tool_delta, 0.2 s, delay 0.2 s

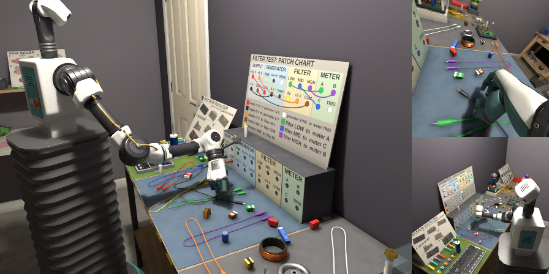R 67 592 1076, 31 95 -4, -15 0 -99, 11, tips 17 29 106, 18 66 107, 6 43 74, -10 40 66, -21 39 59. Base. Camera 637, -1 32 95, 100 3 0

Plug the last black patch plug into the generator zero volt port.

R498503505499501500501t500500500i500500500m500500500l500499500 B500500500
